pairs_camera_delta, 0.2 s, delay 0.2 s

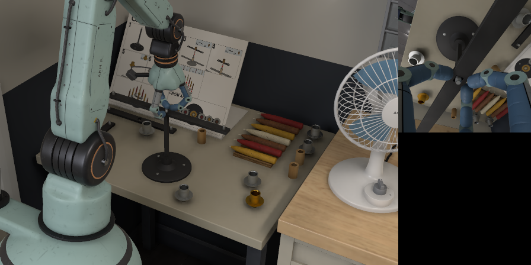R -84 -55 1643, 0 81 59, 48 -51 71, 18, tips 0 -26 132, 7 9 130, -10 9 130. Base. Camera 1039, 2 -83 -55

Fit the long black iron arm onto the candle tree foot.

position x=+0 y=+16 z=+10 rotation rx=-3.5 ry=+4.3 rz=-6.6 grip=-15 thumb thumb_x=+0 thumb_y=+21 thumb_z=-15 index index_x=+0 index_y=-17 index_z=-7 middle middle_x=+1 middle_y=-15 middle_z=-6
